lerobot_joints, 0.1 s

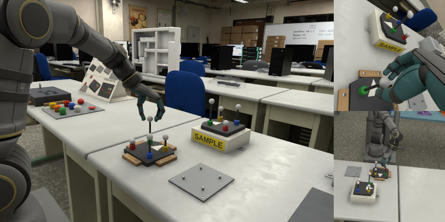R joints 14 8 42 103 -45 64 87, 475 100 106, -1 0 -100, 75 -66 -1, 26, tips 12 20 104, 18 59 106, 4 59 105. Torso joints 328. Base. Camera 34 -434 326, 67 69 -28, 72 -69 2
{"j1.pos": 13.5, "j2.pos": 8.0, "j3.pos": 42.3, "j4.pos": 103.2, "j5.pos": -44.5, "j6.pos": 64.0, "j7.pos": 86.6, "grip.pos": 33, "thumb_x.pos": 12.2, "thumb_y.pos": 20.1, "thumb_z.pos": 104.5, "index_x.pos": 18.2, "index_y.pos": 59.0, "index_z.pos": 105.6, "middle_x.pos": 3.8, "middle_y.pos": 59.2, "middle_z.pos": 105.0, "t1.pos": 328.0, "forward.pos": 0.0, "left.pos": 0.0, "turn_left.pos": 0.0}

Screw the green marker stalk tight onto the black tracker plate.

{"j1.pos": 20.7, "j2.pos": -3.1, "j3.pos": 37.8, "j4.pos": 112.9, "j5.pos": -21.6, "j6.pos": 38.0, "j7.pos": 39.3, "grip.pos": 33, "thumb_x.pos": 12.3, "thumb_y.pos": 19.5, "thumb_z.pos": 104.5, "index_x.pos": 18.2, "index_y.pos": 59.1, "index_z.pos": 105.6, "middle_x.pos": 3.8, "middle_y.pos": 59.1, "middle_z.pos": 105.0, "t1.pos": 327.9, "forward.pos": 0.0, "left.pos": 0.1, "turn_left.pos": 0.0}
